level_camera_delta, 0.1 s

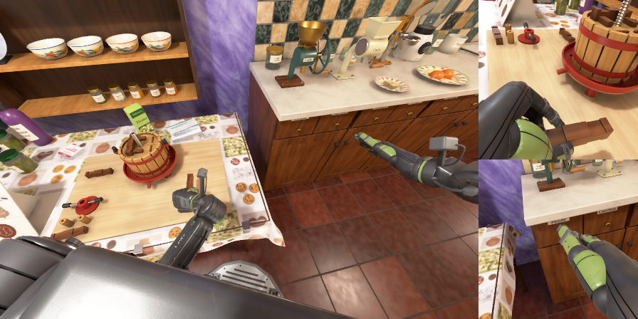R 330 390 300, -64 74 22, 32 -1 95, 28, tips 55 104 74, 26 141 100, 5 154 102, -18 145 97, -40 123 85. L -199 587 319, -8 72 69, 99 -1 13, 8, tips 15 -30 124, 16 -61 125, 6 -44 67, -10 -41 58, -21 -40 53. Base. Camera 675, 0 78 63, 100 0 0

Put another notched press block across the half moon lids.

R500500500500500500500i500503496m500500500r500499501l500500500 L475463526500510500492t502481494i503516494m500500498r500500499l500499499 B500500500
